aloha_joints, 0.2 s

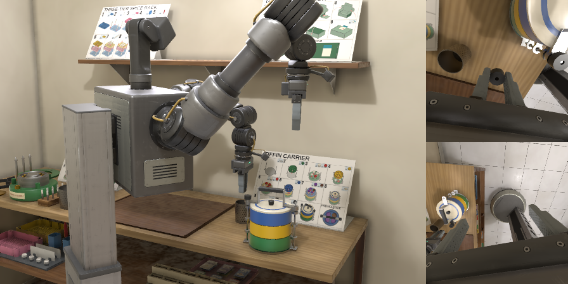R joints 151 35 -121 118 -75 46 -154, 414 -263 515, 0 0 -100, -64 -77 0, 110. L joints 96 26 -112 95 -70 4 108, 538 209 182, -1 0 -100, -78 -62 1, 25. Torso joints 814. Camera -431 -1314 715, 47 86 -19, 88 -48 0
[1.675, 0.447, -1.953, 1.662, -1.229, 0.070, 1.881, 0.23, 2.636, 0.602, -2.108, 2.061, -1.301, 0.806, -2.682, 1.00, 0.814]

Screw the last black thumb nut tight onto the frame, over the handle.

[1.731, 0.312, -1.971, 1.538, -1.225, 0.164, 2.043, 0.00, 2.638, 0.602, -2.107, 2.059, -1.302, 0.808, -2.683, 1.00, 0.813]
